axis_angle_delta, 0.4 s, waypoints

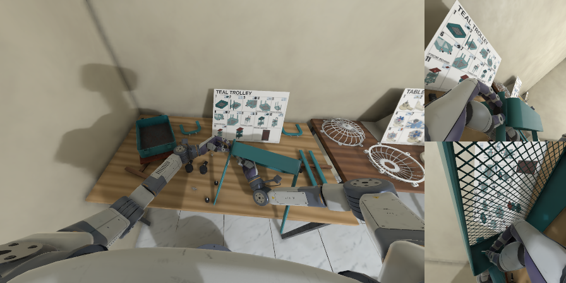R 537 -76 135, 37 81 45, 92 -28 -26, 0, tips 15 40 124, 16 53 126, 6 45 65, -10 42 57, -22 41 52. L 551 -33 149, -30 -95 -1, -95 30 -13, 14, tips 17 -31 125, 23 -59 125, 6 -61 125, -10 -43 56, -22 -42 51. Base. Head 5 49. Camera 127 6 678, 65 5 -76, 8 -100 0

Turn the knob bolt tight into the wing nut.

right position: 0.0 0.0 0.0; thumb: 0.4 1.2 -0.4; index: 0.3 -1.6 -0.6; middle: 0.0 0.0 -0.1; ring: 0.0 0.1 -0.1; little: 0.1 0.0 0.0
left position: 0.1 0.0 -0.2; rotation: -0.33 -0.94 0.01 14.2; gripper: 0.0; thumb: -0.4 -1.4 -0.4; index: 0.0 0.5 -0.1; middle: 0.0 0.5 -0.2; ring: 0.0 0.0 0.0; little: 0.0 0.0 0.0
base: 0.0 0.0 0.0
head: 0.1 0.0
